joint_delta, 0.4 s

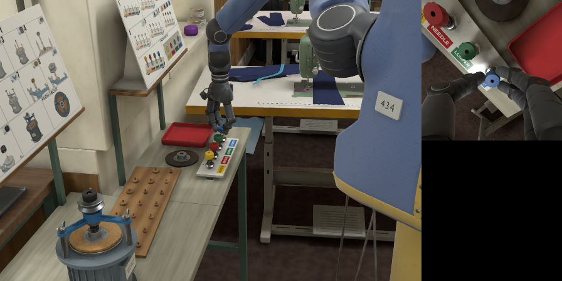R joints 61 137 -115 104 -42 11 151, -109 -899 81, 0 0 -100, -8 -100 0, 19, tips 0 -23 176, 15 16 178, -15 21 178. Torso joints 746. Base. Camera 1063 538 936, -55 -71 -44, -78 63 -4

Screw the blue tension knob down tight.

R430476488503573517150514t500494499i500512500m500505500 B500500500
